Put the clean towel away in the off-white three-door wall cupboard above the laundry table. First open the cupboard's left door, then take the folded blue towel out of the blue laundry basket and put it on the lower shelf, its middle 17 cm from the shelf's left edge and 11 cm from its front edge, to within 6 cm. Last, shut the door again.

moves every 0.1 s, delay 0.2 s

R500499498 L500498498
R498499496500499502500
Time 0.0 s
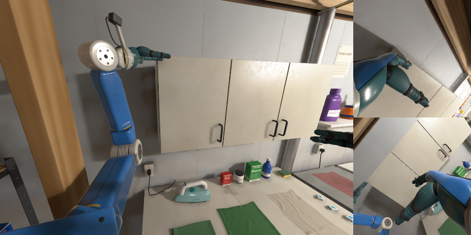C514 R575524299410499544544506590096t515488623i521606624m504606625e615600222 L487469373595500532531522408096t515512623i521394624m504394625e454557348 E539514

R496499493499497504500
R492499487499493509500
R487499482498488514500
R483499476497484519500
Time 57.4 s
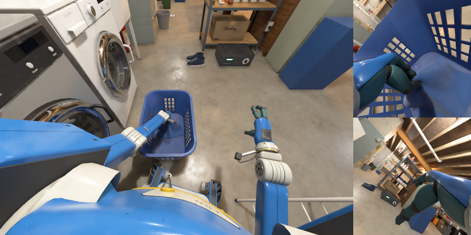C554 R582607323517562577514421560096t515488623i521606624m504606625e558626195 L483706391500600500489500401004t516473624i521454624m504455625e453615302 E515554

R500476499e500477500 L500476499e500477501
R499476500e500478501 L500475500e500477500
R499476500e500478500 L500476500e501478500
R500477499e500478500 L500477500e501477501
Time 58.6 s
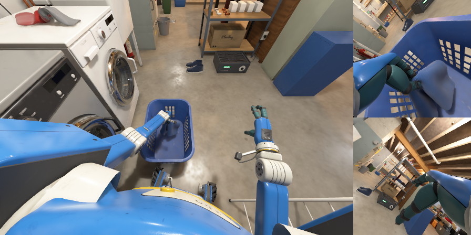C554 R582607323517562577514421560096t515488623i521606624m504606625e558626195 L483706391500600500489500401004t516473624i521454624m504455625e453615301 E515554

R499476499e500478500 L500476499e500477501
R499478499e500478500 L500477500e502476502
R500477499e500478500 L500476500e501477501
R500477499e500478501 L500477499e501477501
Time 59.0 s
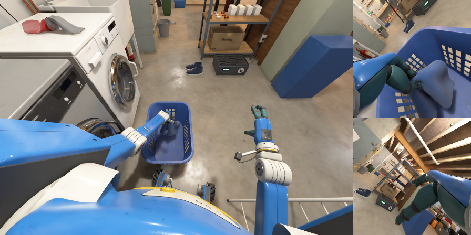C554 R581607323517562577514421560096t515488623i521606624m504606625e558626195 L483706391500600500489500401004t516473624i521454624m504455625e453615301 E515554

R500476499e500478501 L499476499e500477501
R500476499e500478501 L500475500e500478500
R500476500e501478501 L500476499e500478501
R500477500e501478501 L500476499e501477501
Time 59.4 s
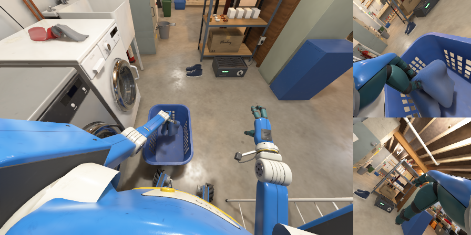C554 R582607323517562577514421560096t515488623i521606624m504606625e558626195 L483706391500600500489500401004t516473624i521454624m504455625e453615302 E515554

R500477499e500477500 L500476500e502476502
R500476499e500478500 L500476500e501477501
R499476499e500478501 L500476499e500478501
R499477499e500478501 L499477499e500478501
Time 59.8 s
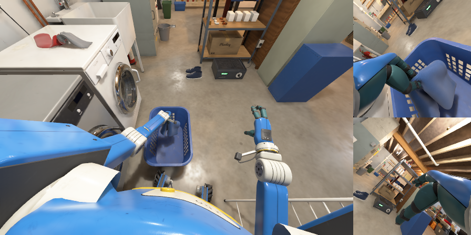C554 R582607323517562577514421560096t515488623i521606624m504606625e558626195 L483706391500600500489500401004t516473624i521454624m504455625e453615301 E515554

R500477499e500478500 L500477500e501477501
R500478499e500478500 L500477500e502477502
R500481499e499478499 L500480499e505474504
R500485499e499480499 L500484499e506475506
